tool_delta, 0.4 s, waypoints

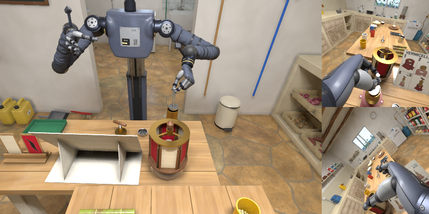R -313 258 835, 90 9 -42, -43 2 -90, 96, tips 15 -12 123, 21 106 124, 4 106 125, -13 107 122, -28 104 102. L 87 468 819, -59 74 -33, -49 0 87, 2, tips 15 -34 124, 16 -57 126, 7 -45 63, -10 -42 56, -22 -42 51. Camera 787, 2 57 82, 100 -3 0

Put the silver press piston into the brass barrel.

R500500500 L469500533500500500498t502486495i503514495m500500500r499500501l500500500
